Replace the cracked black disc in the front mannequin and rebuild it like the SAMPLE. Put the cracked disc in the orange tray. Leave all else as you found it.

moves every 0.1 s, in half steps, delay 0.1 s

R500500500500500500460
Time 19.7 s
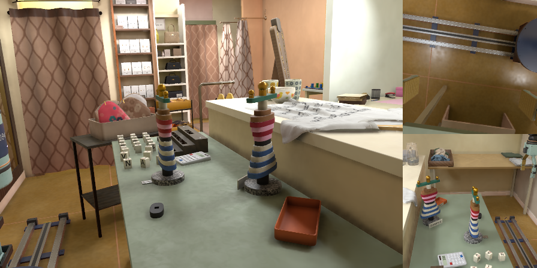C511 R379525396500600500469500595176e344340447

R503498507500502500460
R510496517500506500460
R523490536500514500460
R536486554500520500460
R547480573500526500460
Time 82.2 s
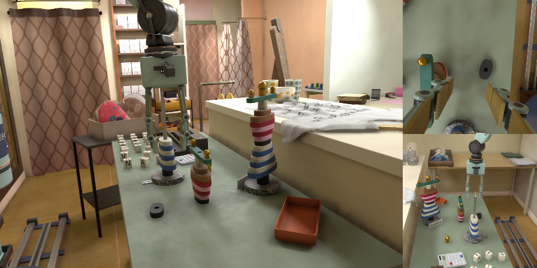C511 R474549468501600500402501482066e409368490

R461594478499510503500
R476596487499510503500
R489590494498508501500
R496572497498506501500
R497548499
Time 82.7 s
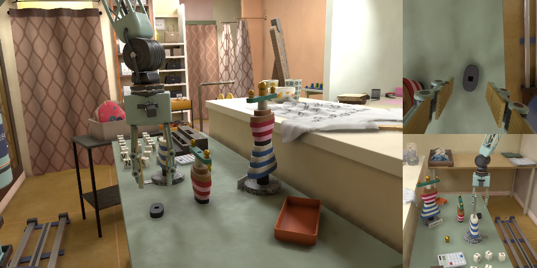C511 R465573463500600500400500492066e416383481

R500524500499502498500
hold
hold
hold
hold
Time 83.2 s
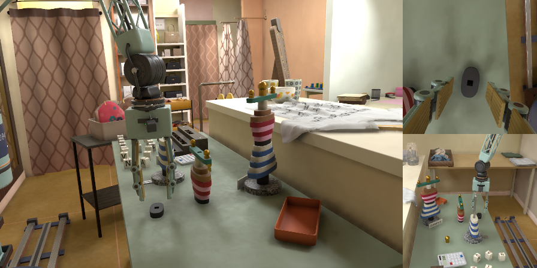C511 R465580463500600500400500493066e419388480

R498512501
R498524501
R500538500
R499542498
R499538498
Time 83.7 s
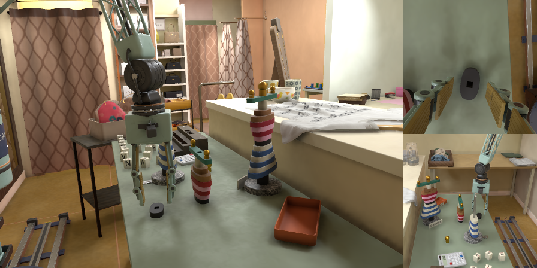C511 R464585463500600500400500493066e421392479

R502528499
hold
R500504500
R498500501
R498500501500500500464
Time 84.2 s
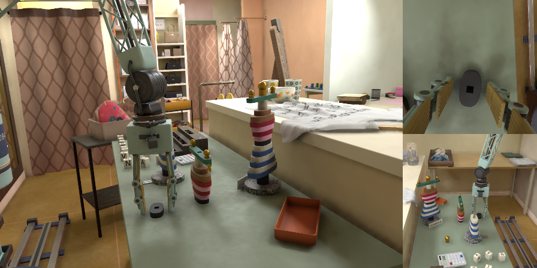C511 R465591463500600500400500493066e423397478

hold
hold
hold
hold
hold
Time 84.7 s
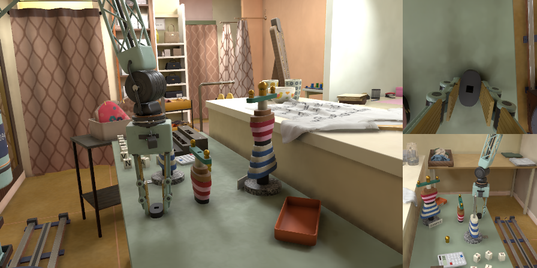C511 R464591463500600500400500493039e423397478

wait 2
R500488500
R500470500
R500442500
R500420500501498502500
R500402500501496502500
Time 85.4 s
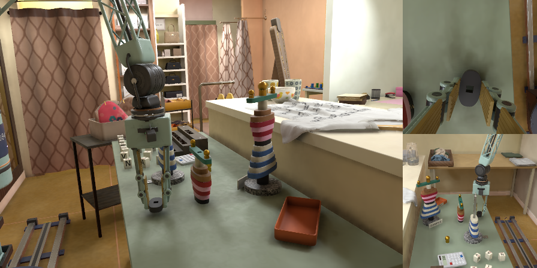C511 R464585463501600500400501493039e421391479

R500394500501494502500
R501390502
R502388504501496502500
R500390509502494504500
R500392513502494504500
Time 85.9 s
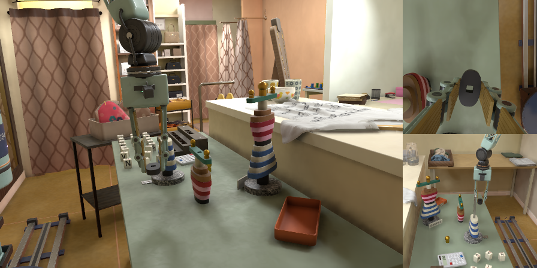C511 R465556463501600500401501489039e408369484

R500394524501494502500
R502396532501494502500
R501398544499494503500
R502406552502492504500
R502414565502492504500
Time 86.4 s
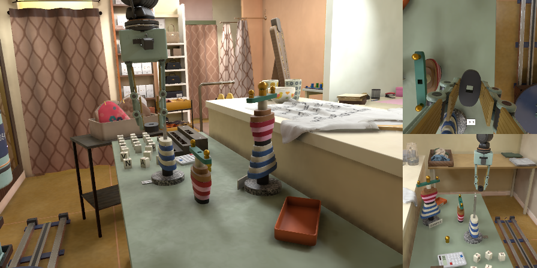C511 R465528470501600499401501484039e394351494

R502424576501494502500
R502436590501494502500
R502448598503492501500
R504462604504492503500
R503474607504494503500
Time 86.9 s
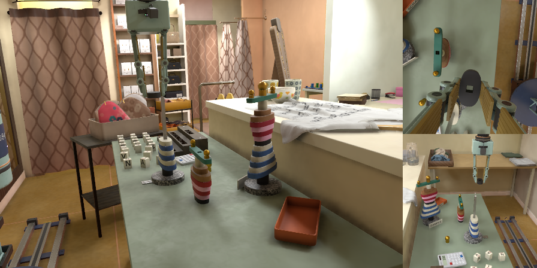C511 R465508492501600499403500477039e384339510

R504486608503494501500
R502494609503494501500
R503500605504494500500
R503506591504496500500
R502506565504498500500
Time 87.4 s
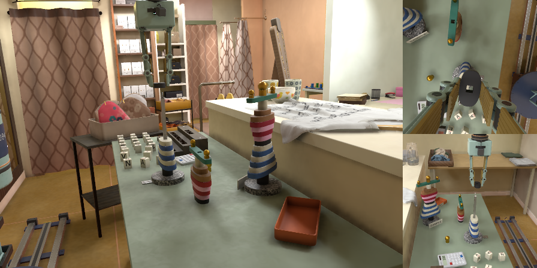C511 R466504520500600498404499471039e382336526

R502506541504498500500
R500504518
hold
R500500500
hold
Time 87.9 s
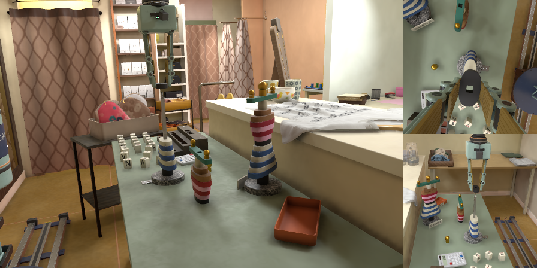C511 R466506530500600500405500470039e383336530

R500502500
R500510500
R500520500
R500530500
R500536500
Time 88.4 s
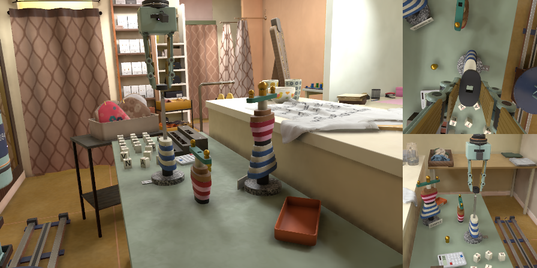C511 R466508530500600500405500470039e385337530

R500538500
R502538499499498498500
R502544499
R500556500
R500574500
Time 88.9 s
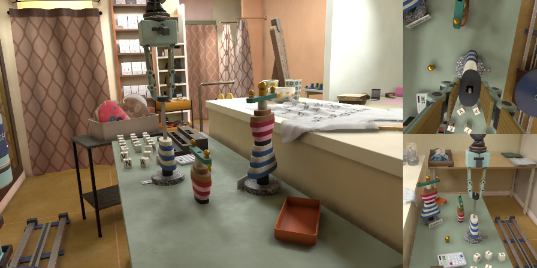C511 R466518530500600500405500469039e391343530

R500590500
R500598500
R500594500
R500580500
R500560500
